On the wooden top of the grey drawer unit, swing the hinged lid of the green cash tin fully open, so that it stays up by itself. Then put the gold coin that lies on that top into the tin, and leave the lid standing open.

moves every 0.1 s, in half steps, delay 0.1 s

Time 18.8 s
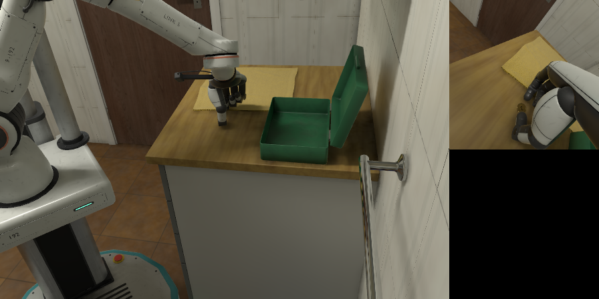C535 R487656511500600500501500600015t524540655i525592656m509562606r486557594l470555585e411531453

R498498498i500501500
hold
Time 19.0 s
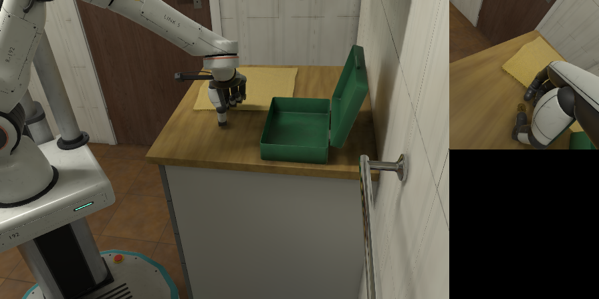C535 R487656511500600500501500600015t524540655i525592656m509562606r486557594l470555585e411531453

hold
hold
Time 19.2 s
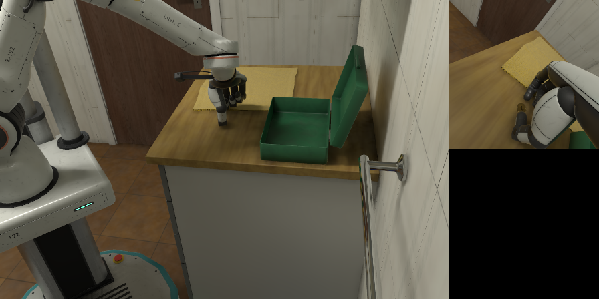C535 R487656510500600500501500600016t524540655i525593656m509562606r486557594l470555585e411531453

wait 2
Rt500504500i500497500
Rt500505500i500496500
Rt500505500i500496500
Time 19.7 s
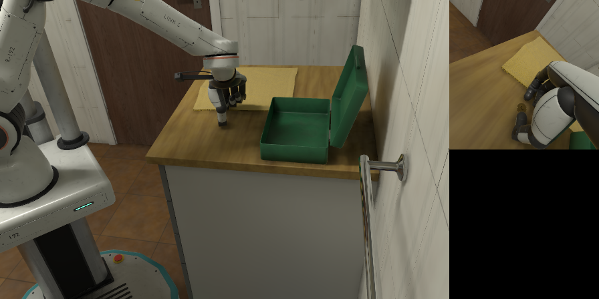C535 R487656510500600500501500600012t524543655i525591656m509561605r486557594l470555585e411531453

Ri500495500
Rt500502500
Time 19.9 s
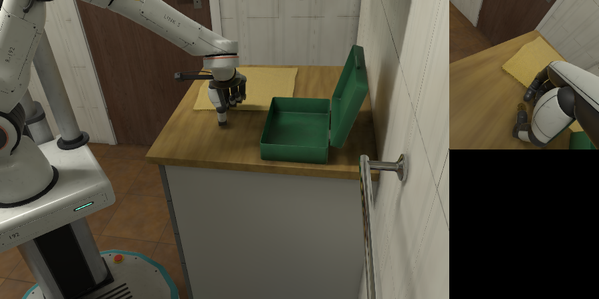C535 R487656510500600500501500600009t524545655i525589656m509561605r486557594l470555585e411531453

Rt500502500i500495500
Rt500502500i500495500
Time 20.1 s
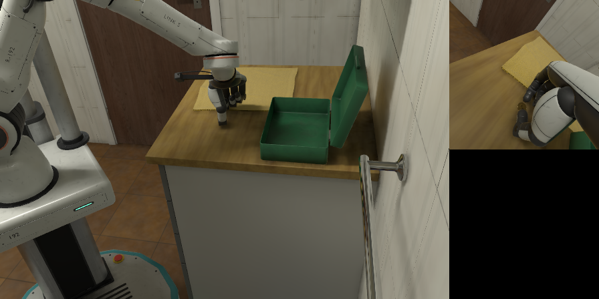C535 R487656510500600500501500600007t524546655i525587656m509561605r486557594l470555585e411531453

Rt500503500
Rt500499500i500499500
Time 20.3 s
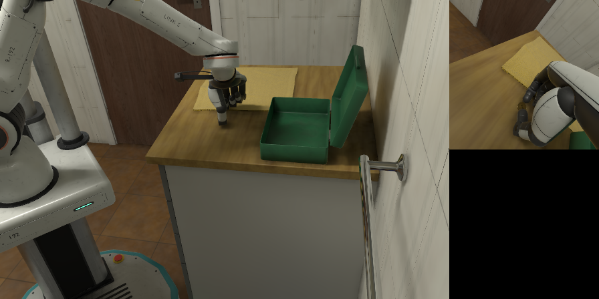C535 R487656510500600500501500600005t524547655i525585657m509561605r486557594l470555585e411531453

Rt501502498i501498498m500500498r500500498l500501498
Rt501503498i501497498m500499495r500500496l501501496
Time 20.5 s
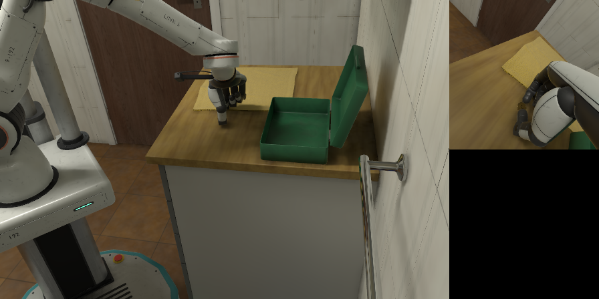C535 R487656510500600500501500600005t524546655i525585657m509561605r486557594l470555584e411531453

R498500498t501504498i501496498r500500496
R498500500m500500495r500500496l501501496
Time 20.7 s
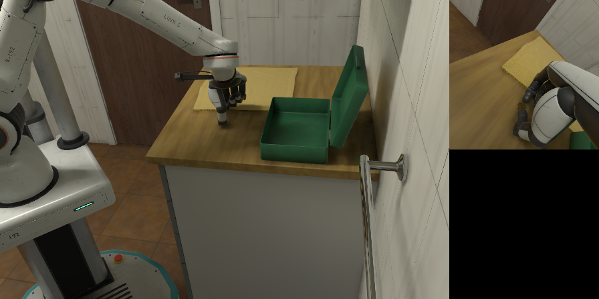C535 R487656510500600500501500600005t525546654i526585656m509561601r486557590l470556581e411531453

R498502500m500500495r500500496l501501497
Rt500504499r500500496l500501497
